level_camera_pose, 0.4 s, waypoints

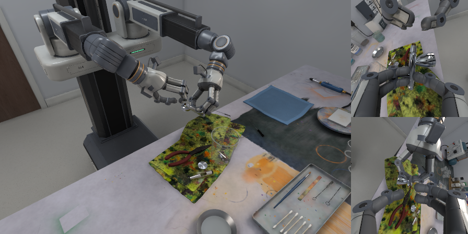R 2 386 569, 70 69 19, 69 -59 -41, 17, tips 0 -18 129, 12 16 130, -12 16 130. L 59 441 575, -40 60 -69, -58 42 70, 5, tips 0 15 130, 12 -7 131, -12 -7 131. Camera 543, -2 62 78, 100 3 0
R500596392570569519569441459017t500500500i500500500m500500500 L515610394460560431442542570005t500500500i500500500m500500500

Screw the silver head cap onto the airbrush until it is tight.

R501598392571568519562428531017 L515610394460560431442542570000t500482489i500517486m500516489
